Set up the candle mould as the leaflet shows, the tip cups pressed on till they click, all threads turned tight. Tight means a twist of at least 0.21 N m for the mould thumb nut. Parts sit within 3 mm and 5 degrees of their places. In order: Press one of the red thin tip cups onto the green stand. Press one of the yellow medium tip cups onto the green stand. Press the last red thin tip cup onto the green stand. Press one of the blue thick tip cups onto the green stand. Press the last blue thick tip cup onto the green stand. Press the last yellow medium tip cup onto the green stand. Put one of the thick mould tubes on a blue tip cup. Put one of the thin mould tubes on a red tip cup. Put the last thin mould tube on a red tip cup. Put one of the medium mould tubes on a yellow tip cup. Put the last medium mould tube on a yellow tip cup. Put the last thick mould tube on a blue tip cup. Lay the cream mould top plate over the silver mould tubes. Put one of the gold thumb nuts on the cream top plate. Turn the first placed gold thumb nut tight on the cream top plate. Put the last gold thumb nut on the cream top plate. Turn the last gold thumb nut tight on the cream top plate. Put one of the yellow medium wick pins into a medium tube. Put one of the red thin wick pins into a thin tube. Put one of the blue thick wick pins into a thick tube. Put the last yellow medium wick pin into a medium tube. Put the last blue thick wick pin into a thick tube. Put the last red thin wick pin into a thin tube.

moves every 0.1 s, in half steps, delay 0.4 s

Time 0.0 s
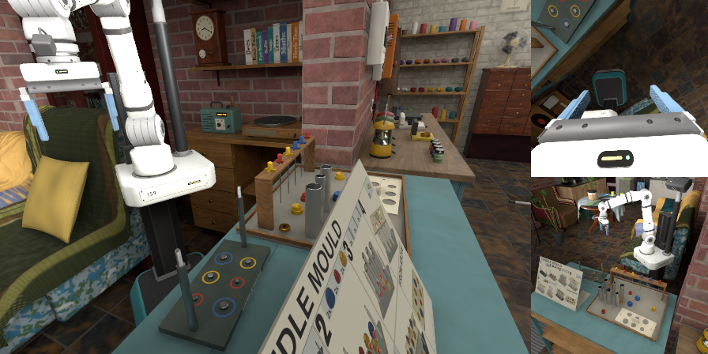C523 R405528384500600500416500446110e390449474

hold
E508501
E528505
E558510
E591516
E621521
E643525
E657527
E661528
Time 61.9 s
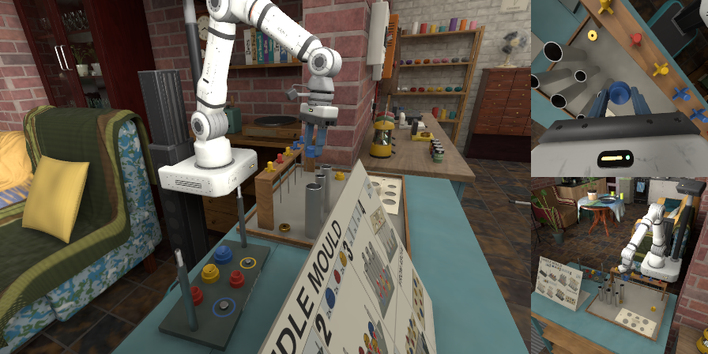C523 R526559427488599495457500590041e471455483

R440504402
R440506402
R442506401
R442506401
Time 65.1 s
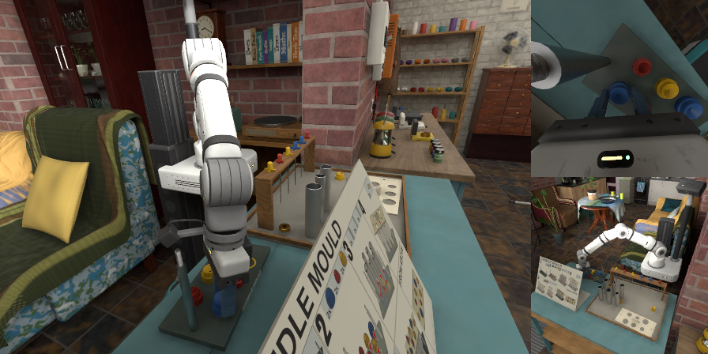C523 R474598341488599493456501590041e463496424

R500514500
R500502500503500500510
R500500500
hold
hold
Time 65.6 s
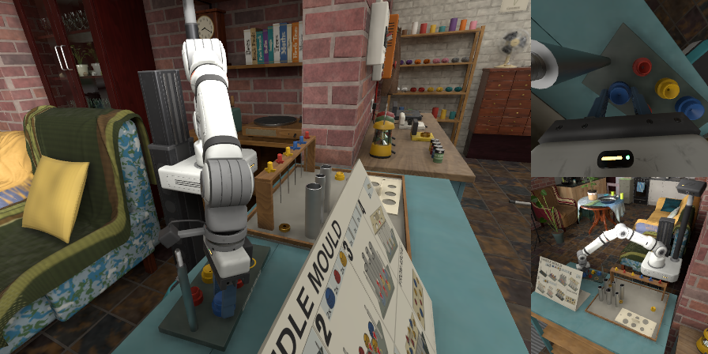C523 R475599341488599493456501590041e463496424

R500494500
R500472500
R499444501
R499414501
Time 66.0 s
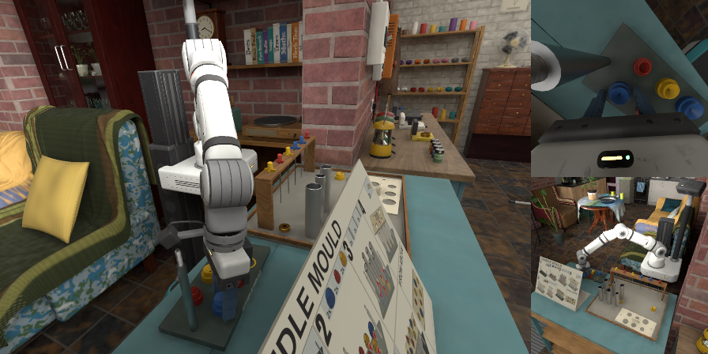C523 R475599341488599494456500590051e463496424

R500396503
R506388508
R514390521500502500494
R526404543
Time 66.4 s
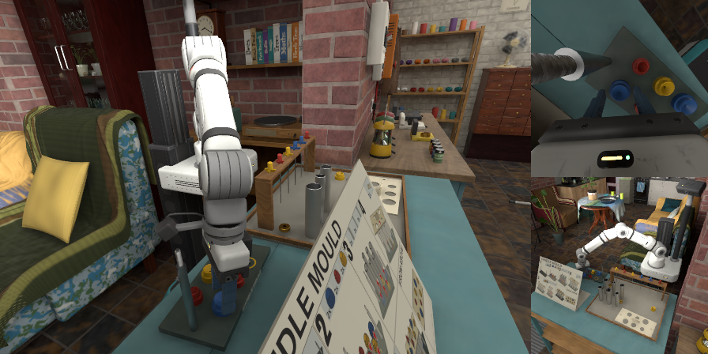C523 R474591341488599494456500590051e462491427

R540422563501502499500
R552448580501502499500
R558472591501504499500
R561492596503504497500
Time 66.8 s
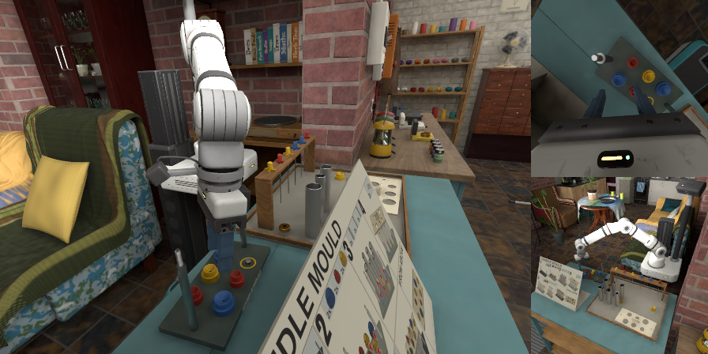C523 R476568344488599494457500590045e462481435

R562500598503504497500
R562502598503504497500
R564502596503504497500
R562502598503504497500
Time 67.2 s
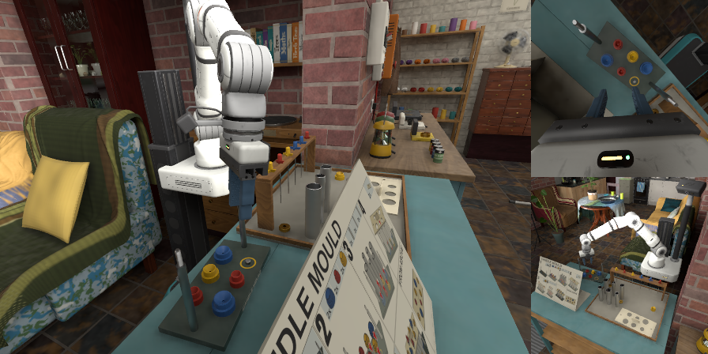C523 R487559361489599494459501591045e464469449

R562504598
R562502598501502496500
R562502598501504496500
R561502596503504497500
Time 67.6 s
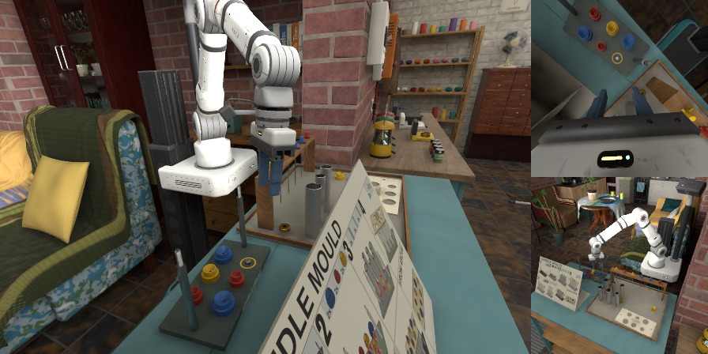C523 R500559381491599496462500592045e467462461

R564502596503504497500
R564502596503504497500
R562502598503504497500
R562502598501502496500
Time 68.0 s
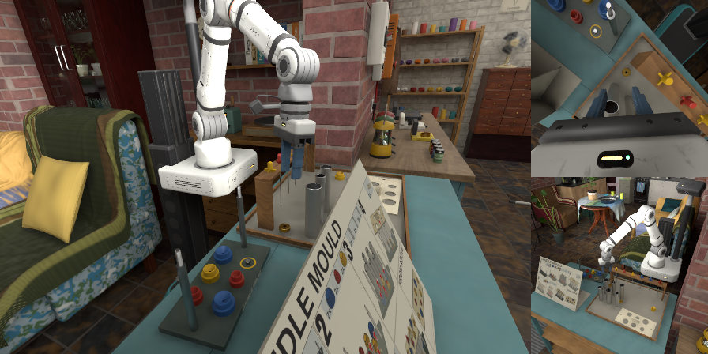C523 R513560402492600496464501593045e469458472

R564502596501502496500
R564502596503504497500
R561502596503504497500
R561502596503504497500
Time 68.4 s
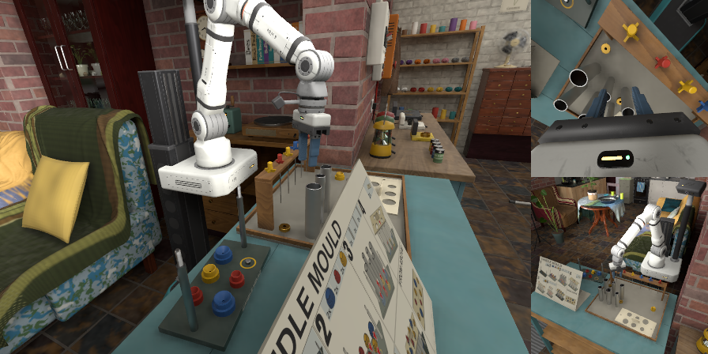C523 R526560422494600498466500594045e471455481

R562502598501504496500
R564502596
R564504596503502497500
R562508595503504497500
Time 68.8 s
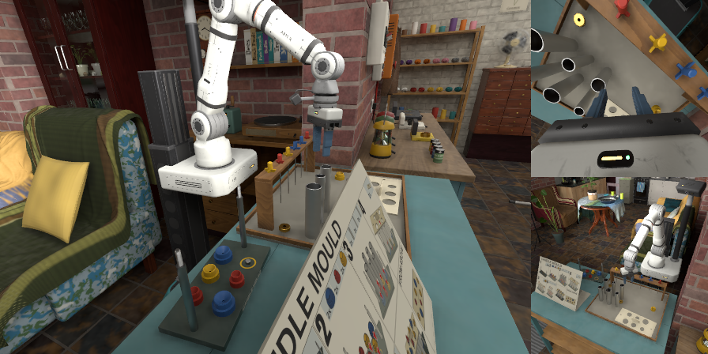C523 R540561442496600498468501595045e474455488

R561520594503504497500
R556542584501502496500
R549566571501502496500
R533588549
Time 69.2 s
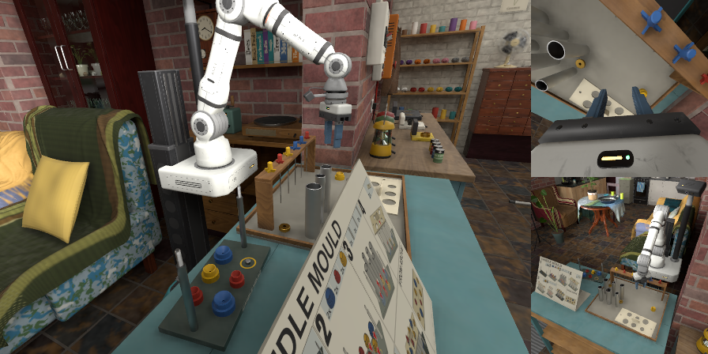C523 R553561463498600499471500596045e480456494

R521600530501502499500
R510592512
R503572503
R499540499
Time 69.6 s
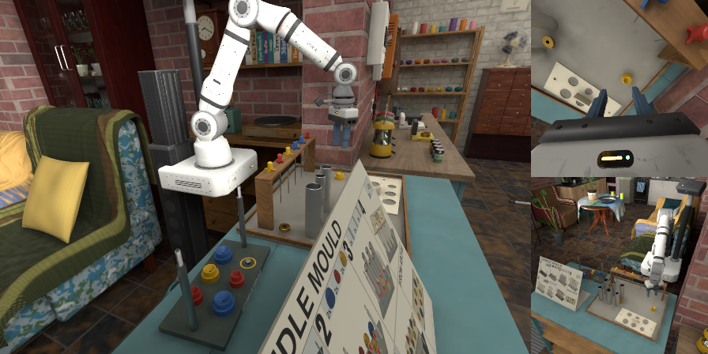C523 R563572480500600499473501596045e491460497

hold
hold
hold
hold
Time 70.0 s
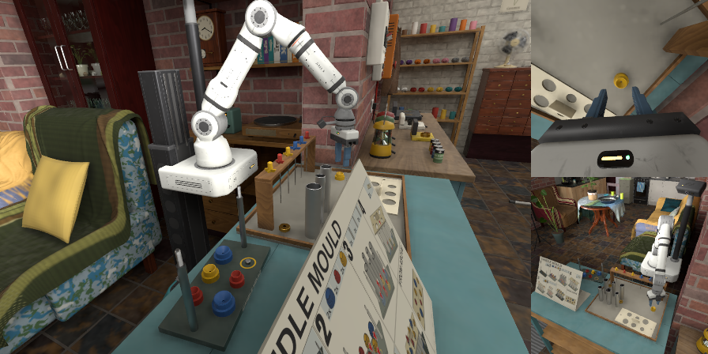C523 R565589482500600500473500596045e499466496

R499516504
R497534506
R497544506
R499542501
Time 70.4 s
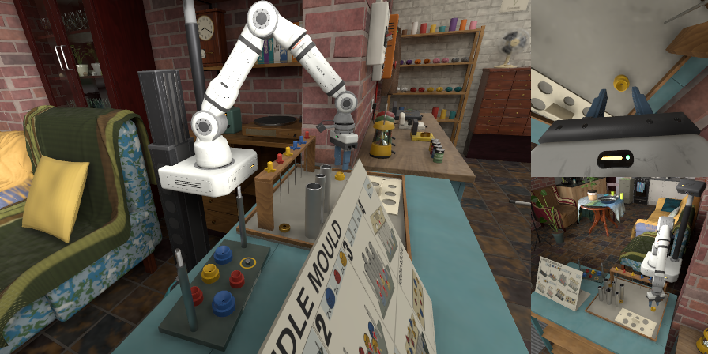C523 R565590482500600500473500596045e499466496

R499532501
R500522500
R500512500
hold
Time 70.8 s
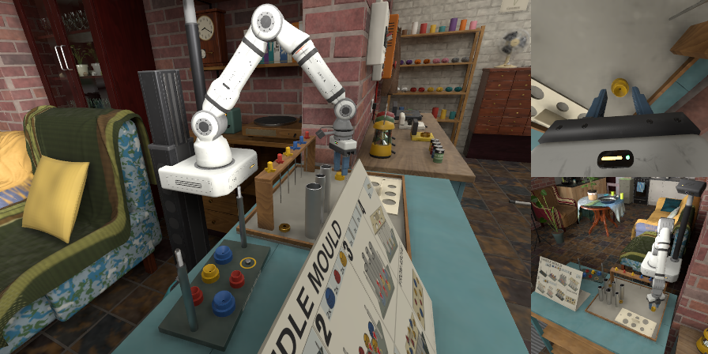C523 R565598483500600500473500596045e504469495

hold
R500498500500500500460
R500500500500500500460
R500500500500500500460
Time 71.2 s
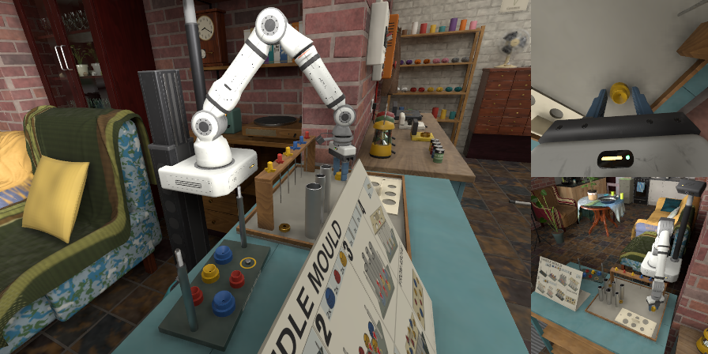C523 R565601483500600500473500596045e505471495

R500500500500500500461
hold
hold
hold
hold
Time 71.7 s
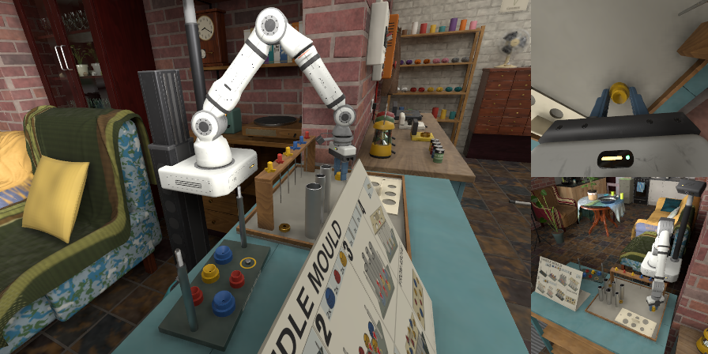C523 R565601483500600500473500596035e506471495

R500472500
R499442501
R497410500
R496394496
R489388485500502500500
R479394473501506501500
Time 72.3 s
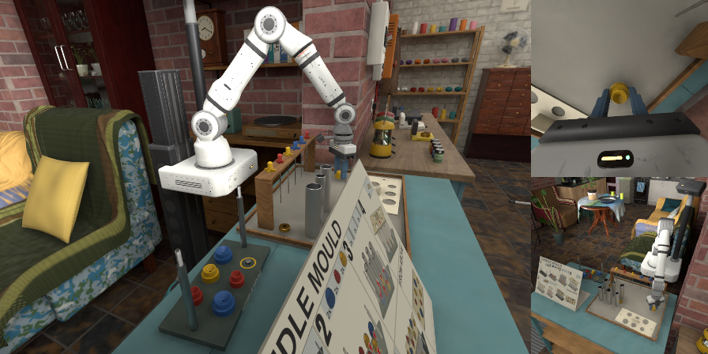C523 R565595483500600500473500596034e502468495

R464410451501512501500
R452430431500516500500
R440456415499518501500
R435476408499520501500
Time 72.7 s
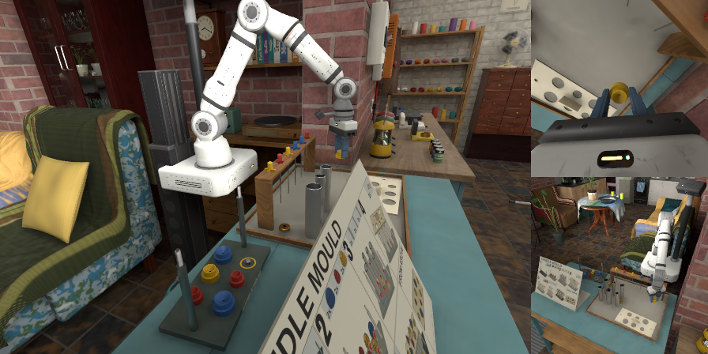C523 R563573480501600500475500597034e489459497

R433490407499520501500
R432494405500522500500
R432494405500522500500
R432494405499520501500
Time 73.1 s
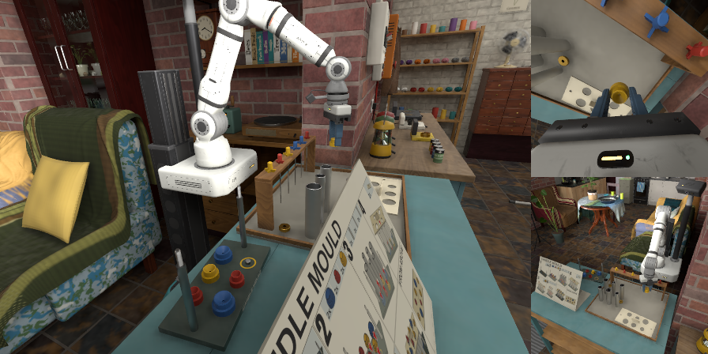C523 R551562464500600500487500599034e477455493

R433494404499520501500
R433494404499522501500
R432496403499522501500
R433496404499520501500
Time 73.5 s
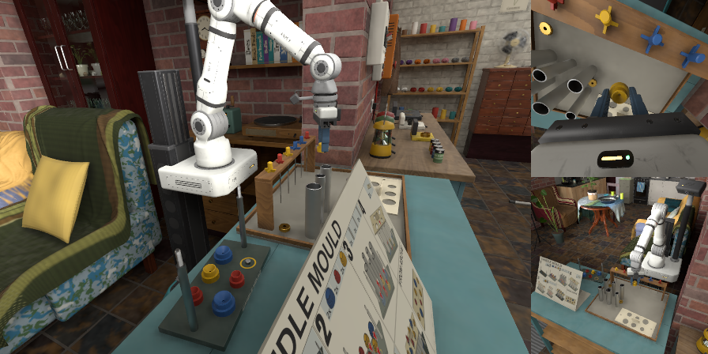C523 R537561444501600501503499600034e471453488

R432494405499520501500
R432494405499520501500
R433496404499522501500
R433494404499522501500
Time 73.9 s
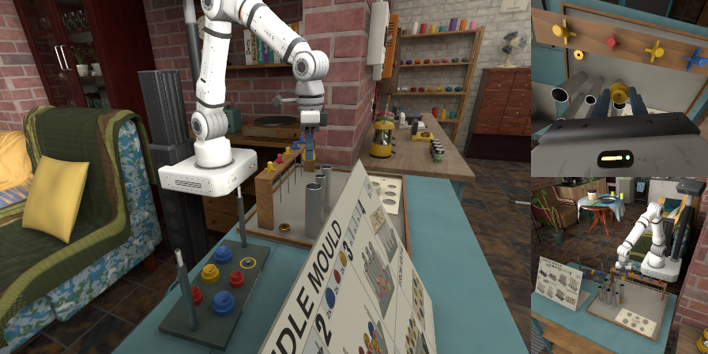C523 R523560424500600501518499598034e467454482

R433494404499520501500
R432494405499520499500
R432498405500520500500
R433504404499520501500
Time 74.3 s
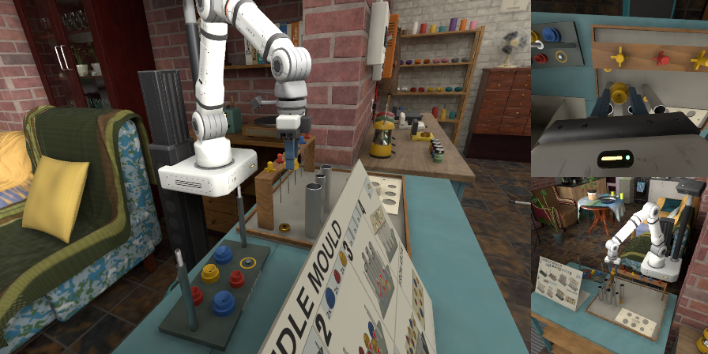C523 R509559404500600501533499594034e464456473

R436522409499520501500
R442544418499518501500
R456574435499514501500
R473596456497510500500
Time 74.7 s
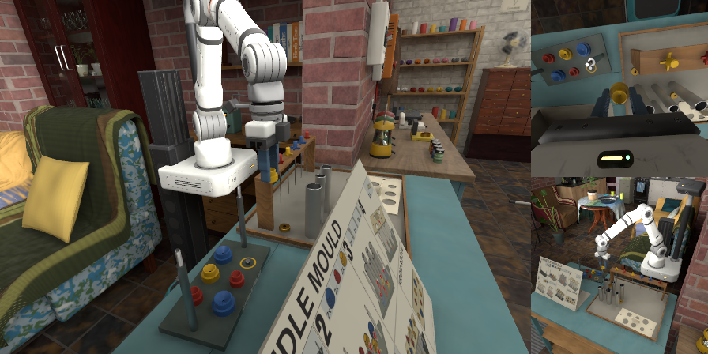C523 R495558384500600501546499589034e462460462

R486610479
R495610493499502499500
R500596500
R500574500500500500500
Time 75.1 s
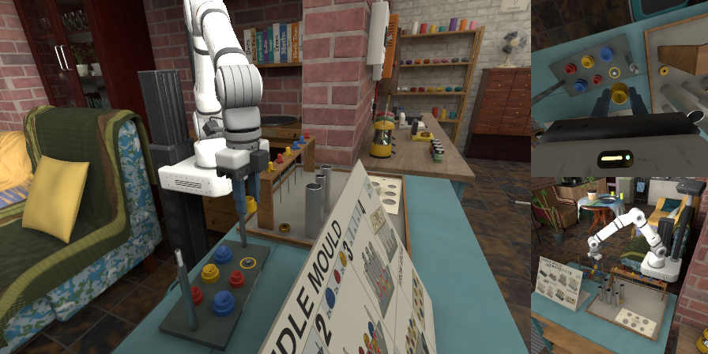C523 R485572370500600500556500583034e461469448

R500540503
hold
R500498500
hold
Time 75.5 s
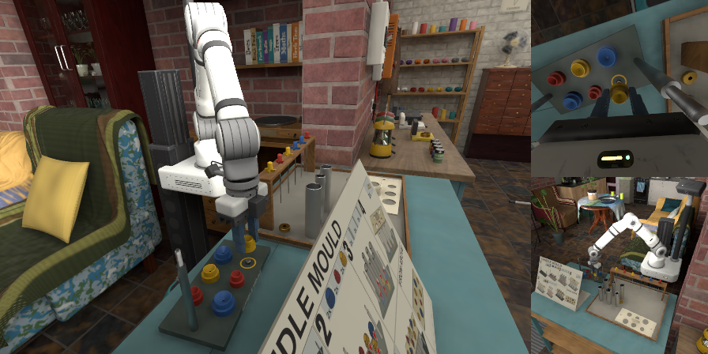C523 R485592369500600500557500583034e463476440

hold
hold
R500508500
R499516499
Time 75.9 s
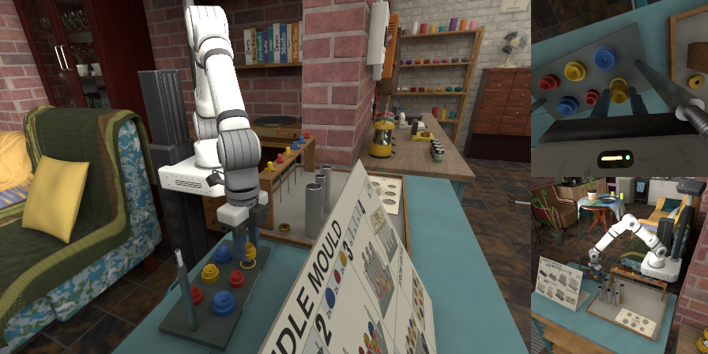C523 R484594369500600500556500583034e463477439

R499522499
R499522499
R497522500
R500520500
R500520500
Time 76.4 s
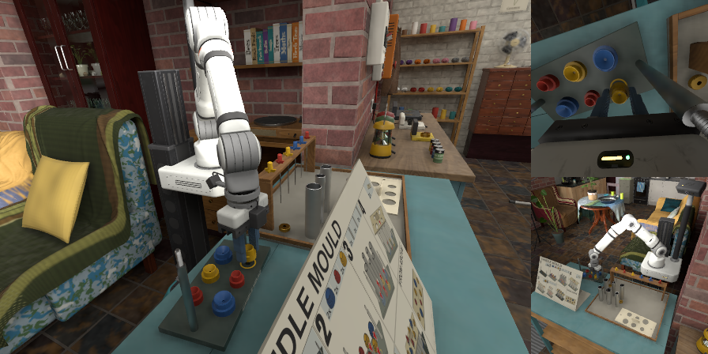C523 R484596369500600500556500583034e463478438

R500526500
R500526500
hold
hold
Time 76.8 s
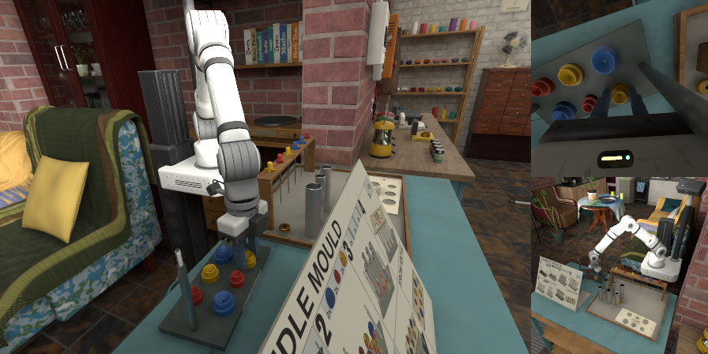C523 R484599369500600500556500583034e464480437

R500514500
R500502500501500501511
R500500500
hold
